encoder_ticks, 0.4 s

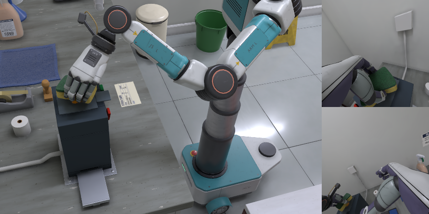R joints 66 41 -43 131 -142 77 -62, 511 -29 455, 39 81 -43, 91 -41 4, 93, tips 15 -10 122, 21 103 119, 4 105 123, -13 105 119, -28 101 98. L joints 61 33 -36 88 17 -97 79, 674 283 297, 32 -12 -94, -59 -80 -10, 47, tips 17 -13 123, 21 -75 123, 4 -75 123, -13 -70 120, -28 -71 108. Torso joints 548. Camera 704 1041 1004, -24 -65 -72, -95 30 5
2794,2510,1556,3541,436,2928,1347,93,15,-10,122,21,103,119,4,105,123,-13,105,119,-28,101,98,2741,2418,1633,3051,2239,945,2946,47,17,-13,123,21,-75,123,4,-75,123,-13,-70,120,-28,-71,108,548

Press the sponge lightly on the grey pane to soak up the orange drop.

2794,2510,1556,3541,436,2928,1347,93,15,-10,122,21,103,119,4,105,123,-13,105,119,-28,101,98,2718,2420,1633,3053,2230,963,2956,33,15,-17,122,21,-72,122,4,-75,123,-12,-67,119,-28,-70,108,548
